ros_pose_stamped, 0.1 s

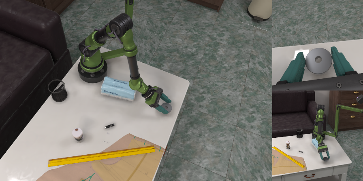R 379 295 52, 52 64 -56, 77 -64 -1, 59. Camera 818 -145 1091, -47 26 -84, 36 93 8
pose: {position: {x: 0.3789, y: 0.2947, z: 0.0523}, orientation: {x: -0.800, y: -0.376, z: -0.422, w: 0.202}}
gripper: {position: 0.0594}

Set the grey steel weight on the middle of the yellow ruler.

pose: {position: {x: 0.3975, y: 0.2457, z: 0.0553}, orientation: {x: -0.822, y: -0.326, z: -0.433, w: 0.176}}
gripper: {position: 0.0494}
